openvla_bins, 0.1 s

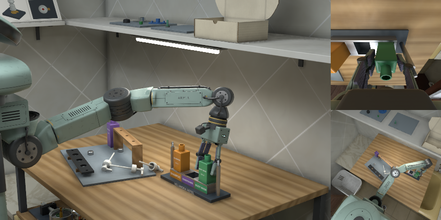R 144 196 1705, -21 97 8, 60 19 -78, 54. Base. Camera 704, 0 -97 -24

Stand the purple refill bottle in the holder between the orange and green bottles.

129 125 128 128 128 128 115 128 128 128
